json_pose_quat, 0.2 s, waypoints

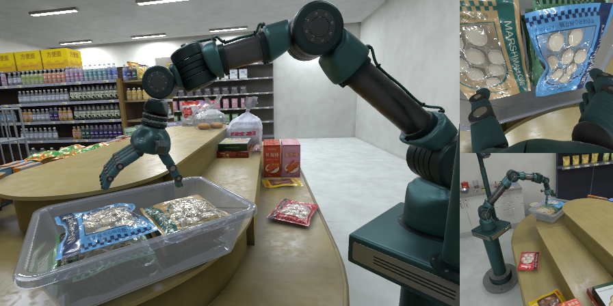R 463 608 340, 14 23 -96, 12 96 24, 126, tips 0 -91 135, 35 89 136, 12 89 137, -12 90 136, -35 89 136. Camera -166 800 534, 79 -58 -20, -60 -80 -4
{"arm": {"position": [0.463, 0.608, 0.340], "rotation": [0.065, 0.067, 0.989, 0.119], "gripper": 0.126, "thumb": [0.000, -0.091, 0.135], "index": [0.035, 0.089, 0.136], "middle": [0.012, 0.089, 0.137], "ring": [-0.012, 0.090, 0.136], "little": [-0.035, 0.089, 0.136]}}

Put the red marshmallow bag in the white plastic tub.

{"arm": {"position": [0.468, 0.500, 0.349], "rotation": [0.056, 0.140, 0.983, 0.101], "thumb": [0.000, -0.096, 0.130], "index": [0.035, 0.093, 0.134], "middle": [0.012, 0.094, 0.133], "ring": [-0.012, 0.094, 0.133], "little": [-0.035, 0.094, 0.133]}}
